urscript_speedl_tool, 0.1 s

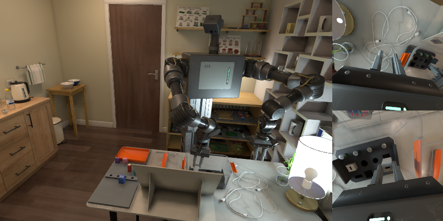R 213 731 1001, -12 99 -8, -99 -11 11, 26. L 523 605 906, -3 100 -9, -100 -3 5, 26. Base. Camera 838, 1 36 93, 100 -3 0

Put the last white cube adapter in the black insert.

speedl(in_tool([-0.007, -0.010, 0.060, -0.06, 0.09, 0.02]), a=5) # right
rq_move(253) # right
speedl(in_tool([0.000, 0.000, 0.000, 0.00, 0.00, 0.00]), a=5) # left
rq_move(194) # left
set_base([0.000, 0.000, 0.00])
